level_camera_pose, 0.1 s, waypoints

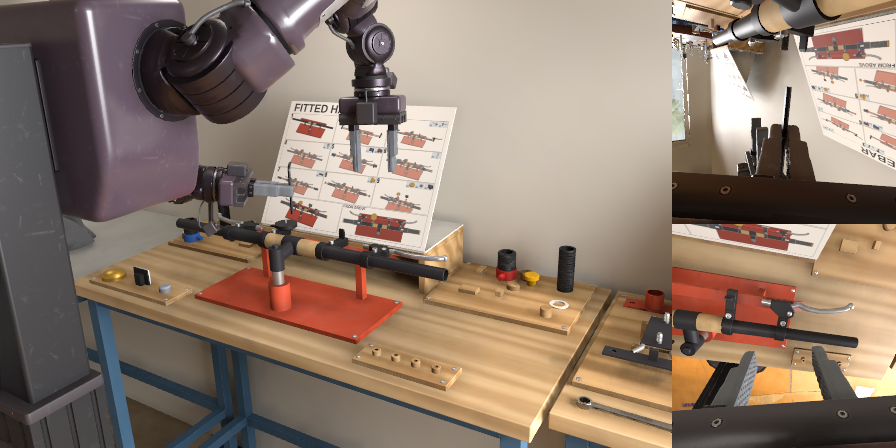R 55 266 1112, 0 100 -8, 94 -2 -34, 53. L -110 318 1158, 99 12 -3, 3 0 100, 5. Base. Camera 545, -2 32 95, 100 5 0
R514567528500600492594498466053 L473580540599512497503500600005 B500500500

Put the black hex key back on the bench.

R538573520509599512583499444054 L456576560599512496504500600000
